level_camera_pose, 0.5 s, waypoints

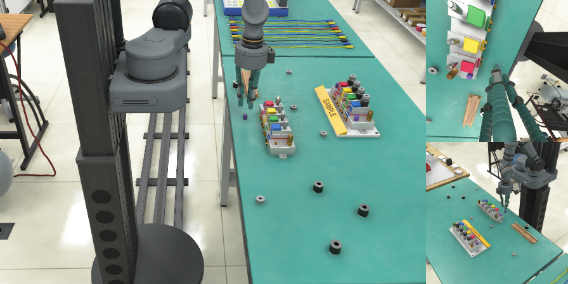R 130 696 1200, -1 100 -1, -45 -1 -89, 24. Base. Camera 759, 2 58 81, 100 -3 0
R532674550499600499455499411024 B500500500

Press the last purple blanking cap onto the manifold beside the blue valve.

R532682550500600499454499411024
